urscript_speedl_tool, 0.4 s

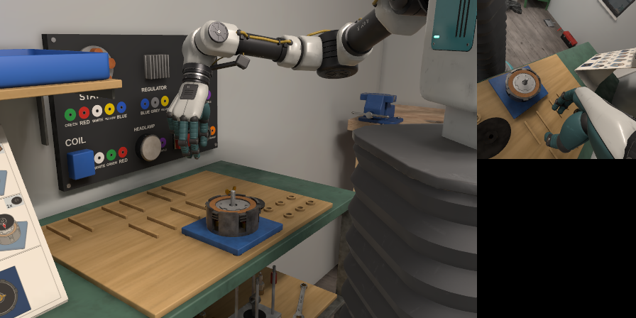R -87 237 926, 7 98 17, -30 18 -94, 44, tips 15 17 124, 23 76 125, 6 77 125, -9 40 65, -21 39 59. Base. Camera 405, 0 27 96, 100 -1 0

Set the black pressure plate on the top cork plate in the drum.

speedl(in_tool([0.031, -0.053, 0.044, -0.12, -0.09, -0.73]), a=5)
rq_move(140)
set_thumb([-0.002, -0.011, 0.002])
set_index([0.000, 0.005, 0.001])
set_middle([0.000, 0.006, 0.001])
set_ring([-0.002, -0.001, 0.001])
set_little([0.003, 0.000, 0.005])
set_base([0.000, 0.000, 0.000])
